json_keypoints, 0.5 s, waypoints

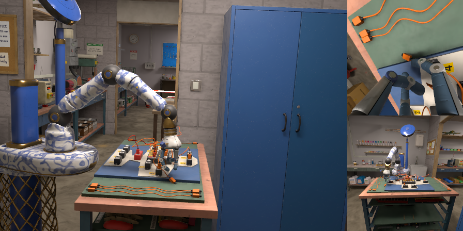R 645 48 84, 16 -10 -98, -83 53 -19, 34, tips 0 29 102, 20 12 147, -20 11 147. Base. Camera 1150 -1338 555, -34 93 -15, 93 35 4
{"arm": {"points": [625.4, 59.5, 201.9, 667.2, 33.3, 89.2, 622.8, 61.8, 78.9], "thumb": [0.0, 28.7, 102.0], "index": [20.1, 11.5, 146.5], "middle": [-19.6, 11.4, 146.8]}, "base": [0.0, 0.0, 0.000]}

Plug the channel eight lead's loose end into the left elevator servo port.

{"arm": {"points": [621.7, 53.7, 205.7, 656.3, 22.2, 92.0, 630.9, 69.0, 84.0], "thumb": [0.0, 28.8, 101.9], "index": [20.0, 11.6, 146.6], "middle": [-19.1, 11.5, 146.3]}, "base": [-0.1, 0.0, 0.000]}
